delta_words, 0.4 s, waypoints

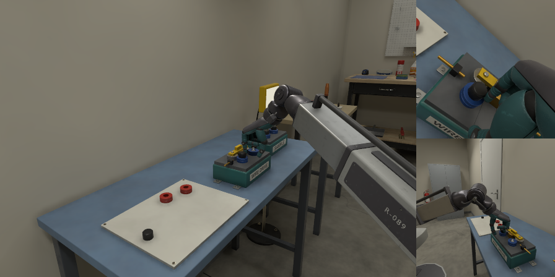R 148 350 923, 0 100 0, -81 0 59, 19, tips 15 23 122, 14 78 123, 6 36 87, -8 31 78, -18 32 70. Base. Camera 1255, -1 31 95, 100 2 0

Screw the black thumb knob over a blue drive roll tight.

R left 26 up 1 near 32 tipaway 0 close 3t500499500i501493500m500500500l501500500 B500500500
